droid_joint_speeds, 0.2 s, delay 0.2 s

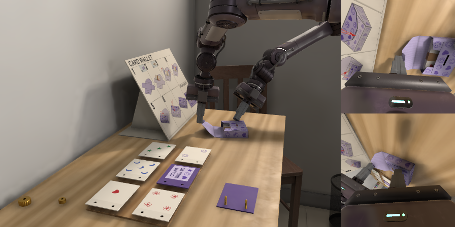R joints 79 35 -110 90 -24 15 8, 505 19 44, 5 72 -70, -65 -51 -57, 0. L joints 90 20 -112 69 -70 3 89, 580 146 48, 7 6 -100, -78 -62 -9, 0. Torso joints 732. Base. Camera -109 1010 406, 66 -69 -29, -72 -69 -1

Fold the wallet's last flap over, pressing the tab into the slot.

[0.00, 0.00, 0.00, 0.00, 0.00, 0.00, 0.00, 1.00, -0.08, -0.12, -0.05, -0.50, 0.02, 0.29, -0.35, 1.00, 0.000, 0.000, 0.000, 0.00]
